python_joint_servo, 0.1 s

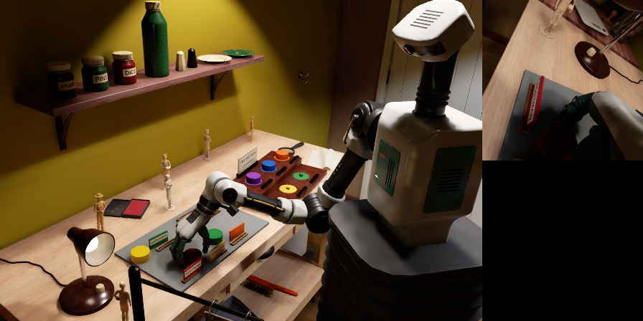R joints 13 11 103 23 -81 -18, 497 -246 912, 0 -1 -100, 92 38 -1, 67, tips 15 5 124, 23 88 125, 7 88 125, -10 40 66, -22 39 60. Torso joints 433. Base. Camera 582 762 1684, -20 -89 -42, -98 21 2
arm.servo_j([0.225, 0.188, 1.798, 0.402, -1.408, -0.317])
arm.gripper.move(0.067)
arm.move_thumb(0.015, 0.005, 0.124)
arm.move_index(0.023, 0.088, 0.125)
arm.move_middle(0.007, 0.088, 0.125)
arm.move_ring(-0.010, 0.040, 0.066)
arm.move_little(-0.022, 0.039, 0.060)
torso.move(0.433)
base.move(0.000, 0.000, 0.000)

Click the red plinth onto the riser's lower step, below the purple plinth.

arm.servo_j([0.225, 0.188, 1.798, 0.402, -1.406, -0.315])
arm.gripper.move(0.060)
arm.move_thumb(0.015, 0.011, 0.124)
arm.move_index(0.023, 0.083, 0.125)
arm.move_middle(0.007, 0.083, 0.125)
arm.move_little(-0.021, 0.039, 0.060)
